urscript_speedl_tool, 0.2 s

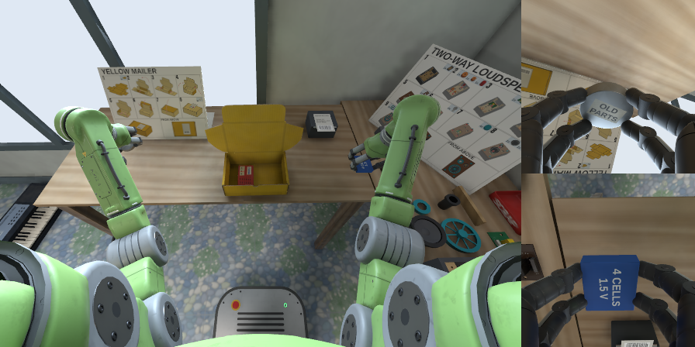R 352 550 428, -1 98 19, -100 -1 -3, 47, tips 18 -29 146, 18 34 146, -18 33 147, -18 -30 146. L -466 503 483, -30 78 55, -88 0 -47, 36, tips 20 24 145, 18 -28 146, -18 -25 146, -18 22 146. Base. Head 0 55. Camera 689, 0 82 57, 100 0 0

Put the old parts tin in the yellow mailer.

speedl(in_tool([-0.003, 0.005, 0.000, 0.00, 0.00, 0.00]), a=5) # right
rq_move(190) # right
set_thumb([0.000, 0.000, 0.000]) # right
set_index([0.000, 0.000, 0.000]) # right
set_middle([0.000, 0.000, 0.000]) # right
set_ring([0.000, 0.000, 0.000]) # right
speedl(in_tool([-0.001, 0.003, 0.006, 0.00, 0.00, 0.00]), a=5) # left
rq_move(213) # left
set_thumb([0.000, 0.000, 0.000]) # left
set_index([0.000, 0.000, 0.000]) # left
set_middle([0.000, 0.000, 0.000]) # left
set_ring([0.000, 0.000, 0.000]) # left
set_base([-0.004, -0.004, 0.00])
set_head([0.00, 0.00])
